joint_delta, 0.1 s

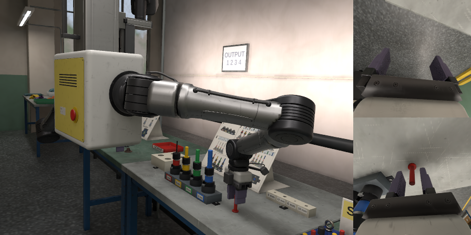R joints 83 56 -115 120 70 -66 84, 402 -270 51, 0 0 -100, -26 -97 0, 36. L joints -20 53 12 144 60 -111 38, 257 369 118, 0 0 -100, 0 -100 0, 94. Torso joints 350. Base. Camera -395 -918 458, 62 78 -13, 78 -62 4

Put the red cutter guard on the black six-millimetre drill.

R500500500500500500500470 B500500500
